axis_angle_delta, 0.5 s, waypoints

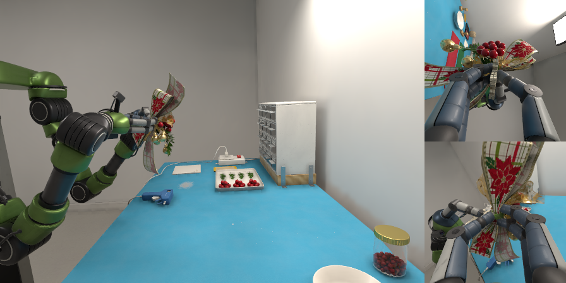R 597 -80 317, 60 79 -8, 74 -59 -31, 4, tips 0 -9 142, 12 16 147, -12 7 144. L 586 -32 311, 59 -81 3, 2 5 100, 0, tips 0 8 143, 12 -9 146, -12 -9 146. Camera 808 -790 364, -3 99 -17, 100 2 -6

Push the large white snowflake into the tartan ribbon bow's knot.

right position: 0.0 0.0 0.0; rotation: 0.83 0.22 0.51 0.1; gripper: 0.0; thumb: 0.0 1.8 -0.9; index: 0.0 -2.0 -0.9; middle: 0.0 -1.2 -0.5
left position: 0.1 0.0 0.0; rotation: -0.38 -0.25 -0.89 1.1; gripper: 0.1; thumb: 0.0 -2.7 -1.7; index: 0.0 2.4 -1.2; middle: 0.0 2.3 -1.2
